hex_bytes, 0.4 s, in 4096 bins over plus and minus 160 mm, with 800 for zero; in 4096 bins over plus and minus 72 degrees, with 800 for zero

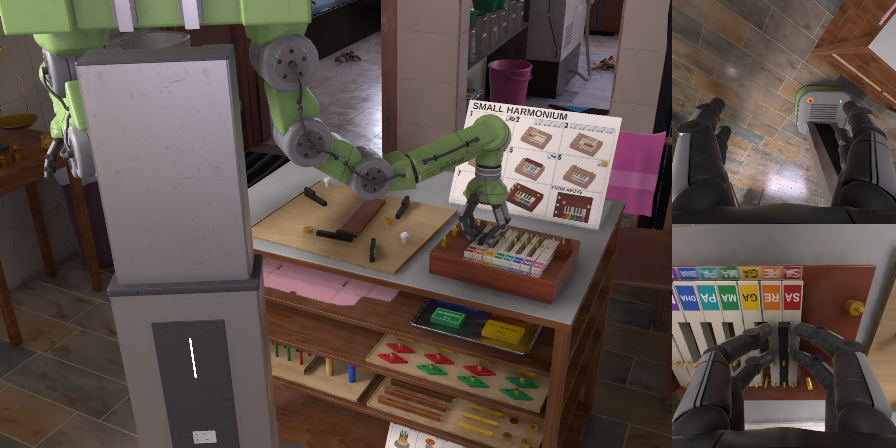R 323 843 1583, -2 100 -3, -87 0 50, 23, tips 19 -20 146, 18 19 146, -18 19 146, -18 -19 146. L -668 704 1734, 0 100 0, 100 0 2, 126, tips 18 74 147, 18 -74 147, -18 -74 147, -18 74 147. Base. Camera 1715, -2 45 89, 100 4 0

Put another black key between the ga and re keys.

80880B75C800800800CF680080080080080080080080D801800800800800800800800800800000800800800800800800800800800800800800800800800
